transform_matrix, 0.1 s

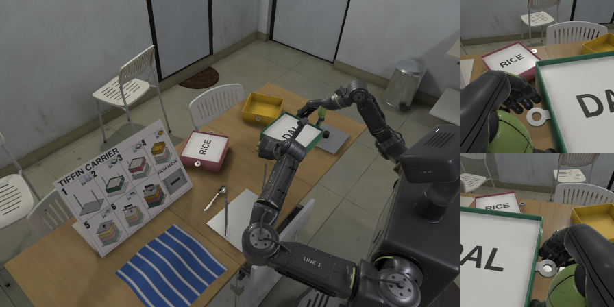R 452 -340 220, 17 55 -82, 95 -31 0, 55, tips 1 17 122, 14 90 124, 3 83 125, -12 85 122, -27 87 109. L 491 -160 213, -5 -58 -82, -100 9 1, 61, tips 13 -8 124, 21 -85 125, 4 -84 125, -12 -85 122, -27 -87 109. Base. Camera 199 701 1058, 35 -63 -69, -87 -50 1
right matrix: 0.253 0.952 0.173 0.452 0.777 -0.306 0.550 -0.340 0.576 -0.005 -0.817 0.220; gripper: 0.055; thumb: 0.001 0.017 0.122; index: 0.014 0.090 0.124; middle: 0.003 0.083 0.125; ring: -0.012 0.085 0.122; little: -0.027 0.087 0.109
left matrix: -0.066 -0.996 -0.054 0.491 -0.813 0.085 -0.576 -0.160 0.578 0.005 -0.816 0.213; gripper: 0.061; thumb: 0.013 -0.008 0.124; index: 0.021 -0.085 0.125; middle: 0.004 -0.084 0.125; ring: -0.012 -0.085 0.122; little: -0.027 -0.087 0.109
base: 0.000 0.000 0.000

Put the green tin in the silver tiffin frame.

right matrix: 0.219 0.962 0.166 0.461 0.770 -0.275 0.576 -0.279 0.600 0.002 -0.800 0.254; gripper: 0.039; thumb: 0.015 0.019 0.124; index: 0.021 0.080 0.125; middle: 0.004 0.082 0.125
left matrix: -0.089 -0.993 -0.082 0.489 -0.792 0.121 -0.598 -0.133 0.604 0.012 -0.797 0.250; gripper: 0.047; thumb: 0.039 -0.009 0.123; index: 0.029 -0.078 0.126; ring: -0.012 -0.084 0.122; little: -0.027 -0.086 0.109
